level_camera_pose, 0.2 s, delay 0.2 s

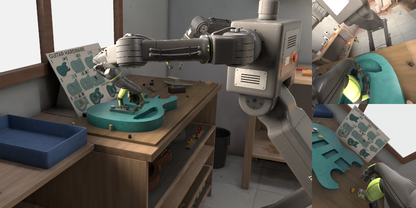R 97 311 1633, 0 100 0, -96 0 29, 27, tips 15 26 124, 24 68 125, 6 68 125, -10 40 66, -21 39 60. L -89 427 1310, 0 100 0, -99 0 -13, 11, tips 18 -28 107, 18 -64 107, 6 -45 62, -10 -43 56, -22 -42 51. Base. Camera 496, 0 29 96, 100 -1 0
R524578658500600500404500529027t500500500i500500500m500500500r500500500l500500500 L478607578500600500401500487011t500500500i500500500m500500500r500500500l500500500 B500500500

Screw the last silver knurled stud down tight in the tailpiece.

Rr500500499 L477607577500600500449500414012i499498500m500501506r500502506l501502505
